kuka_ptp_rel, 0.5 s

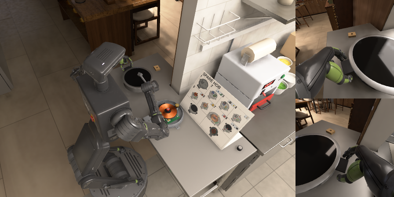R joints 40 -1 -68 96 12 -73 79, 417 197 48, -6 47 -88, 99 12 0, 59, tips 15 9 125, 24 84 125, 7 84 125, -10 40 66, -22 39 59. L joints -16 46 34 97 79 -71 -3, 383 471 50, 6 -47 -88, -99 -12 0, 56, tips 15 -12 125, 23 -83 126, 6 -83 125, -10 -40 66, -21 -39 59. Torso joints 458. Base. Camera -174 -710 1205, 35 54 -76, 85 -52 2

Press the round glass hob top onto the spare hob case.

R: PTP_REL {A1 -0.03, A2 -0.01, A3 0.05, A4 0.00, A5 -0.02, A6 0.00, A7 -0.05}
R: GRIP(42.9)
R: SET_thumb({thumb_x 0.1, thumb_y 7.8, thumb_z 0.0})
R: SET_index({index_x 0.0, index_y -9.5, index_z 0.1})
R: SET_middle({middle_x 0.0, middle_y -9.4, middle_z -0.7})
L: GRIP(30.0)
L: SET_thumb({thumb_x 0.2, thumb_y -2.9, thumb_z 0.0})
L: SET_index({index_x -0.1, index_y 9.9, index_z -0.1})
L: SET_middle({middle_x -0.1, middle_y 9.3, middle_z 0.1})
